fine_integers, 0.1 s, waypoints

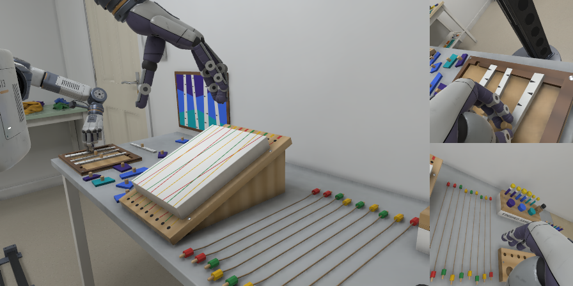R 490 -388 331, 0 0 -100, 100 0 0, 96, tips 15 -12 123, 21 106 124, 4 106 125, -13 107 122, -28 104 102. L 218 537 33, -5 2 -100, 18 98 1, 5, tips 14 -36 124, 24 -56 125, 6 -57 125, -10 -40 64, -21 -39 57. Base. Camera 423 -898 397, 21 94 -27, 97 -24 -5
48963,-38776,33144,-22200,-22224,4,9600,1496,-1202,12307,2111,10564,12424,395,10632,12533,-1254,10667,12163,-2814,10435,10223,21822,53724,3264,-2805,-30802,-193,509,1449,-3616,12421,2449,-5554,12542,633,-5695,12531,-980,-4010,6379,-2119,-3910,5746,0,0,0

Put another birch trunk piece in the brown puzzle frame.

48946,-38800,33142,-22201,-22223,0,9600,1492,-1200,12307,2113,10562,12425,393,10631,12533,-1256,10666,12164,-2815,10434,10224,21633,53962,2919,-2754,-30991,170,152,1504,-3877,12359,2333,-5304,12503,692,-5663,12527,-990,-4025,6439,-2091,-3906,5735,-6,12,0
